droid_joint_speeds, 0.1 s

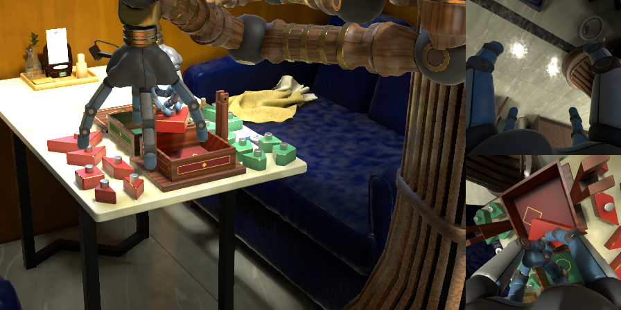R joints 84 84 -96 104 100 -93 69, 509 -510 160, -22 24 -94, 62 -72 -33, 0, tips 0 13 158, 19 0 178, 0 -25 113, -18 1 178. L joints -51 81 66 106 -88 -116 38, 651 184 359, 0 0 -100, 0 -100 0, 195, tips 0 110 179, 110 0 179, 0 -110 179, -110 0 179. Torso joints 238. Base. Camera 773 1525 895, -20 -90 -39, -98 20 2

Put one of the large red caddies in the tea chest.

[0.13, -0.04, -0.04, 0.10, 0.00, 0.12, 0.25, 1.00, 0.000, 0.000, 0.000, 0.000, 0.000, 0.000, 0.000, 0.000, 0.000, 0.000, 0.000, 0.000, 0.01, 0.03, -0.02, -0.03, -0.03, -0.02, 0.00, 0.00, 0.000, 0.000, 0.000, 0.000, 0.000, 0.000, 0.000, 0.000, 0.000, 0.000, 0.000, 0.000, -0.021, 0.000, 0.000, 0.00]
